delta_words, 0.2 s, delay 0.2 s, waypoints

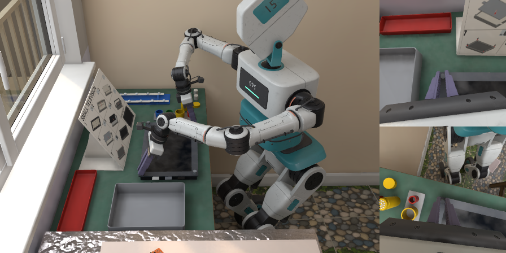R 11 1160 1688, 24 97 2, 10 0 -100, 15. L -205 1160 1330, -43 90 -6, -15 0 99, 15. Base. Camera 1949, 0 58 82, 100 1 0

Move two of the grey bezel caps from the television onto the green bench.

R up 10 tipaway 0 close 15 L up 12 tipaway 0 close 15 B499500500
